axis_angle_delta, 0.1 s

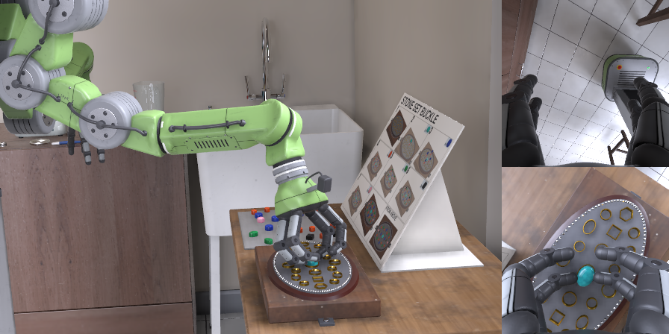R 375 -550 50, 7 -42 -90, -98 -17 0, 25, tips 18 -20 131, 18 20 131, -18 18 130, -18 -19 129. L 277 426 87, 0 0 -100, 0 -100 0, 126, tips 18 74 147, 18 -74 147, -18 -74 147, -18 74 147. Base. Camera -367 -1688 541, 46 86 -23, 87 -48 -4

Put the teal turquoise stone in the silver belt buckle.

right position: 0.0 0.0 -0.2; rotation: 0.29 0.29 -0.91 0.1; gripper: 3.4; thumb: 0.0 -0.5 0.0; index: 0.0 0.5 0.0; middle: 0.0 0.6 0.0; ring: 0.0 -0.6 -0.1
left position: 0.0 0.0 0.0; rotation: -0.79 0.62 -0.02 0.1
base: 0.0 0.0 0.0
